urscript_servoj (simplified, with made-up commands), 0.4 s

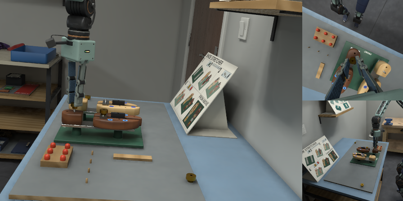R joints 15 44 56 115 -49 49 -151, 416 209 941, 0 0 -100, -65 76 0, 24. Torso joints 413. Base. Camera 546 -853 1229, 9 96 -25, 99 -7 10
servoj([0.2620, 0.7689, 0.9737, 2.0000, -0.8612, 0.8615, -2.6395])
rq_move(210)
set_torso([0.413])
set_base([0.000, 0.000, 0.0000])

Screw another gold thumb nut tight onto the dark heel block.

servoj([0.2489, 0.7821, 0.9548, 2.0036, -0.8804, 0.8440, -2.6254])
rq_move(231)
